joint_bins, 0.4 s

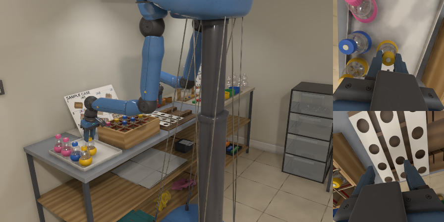R joints 10 12 87 0 -99 0, 505 -292 151, 0 0 -100, -17 -98 0, 68. L joints 19 1 93 5 -79 -19, 480 330 113, 26 0 -96, 0 -100 0, 29. Torso joints 845. Base. Camera -754 1197 740, 58 -75 -32, -79 -61 -3

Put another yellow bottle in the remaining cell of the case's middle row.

128 128 128 128 128 128 183 126 128 161 127 96 133 73 128 128 128 128
